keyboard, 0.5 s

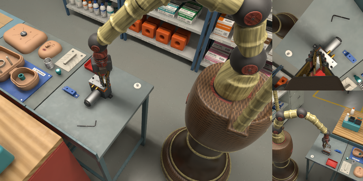R -166 900 695, -1 100 0, -97 -1 -22, 8. Base. Camera 1017, 0 81 58, 100 1 0

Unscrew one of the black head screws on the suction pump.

> d3 w2 q37 z8
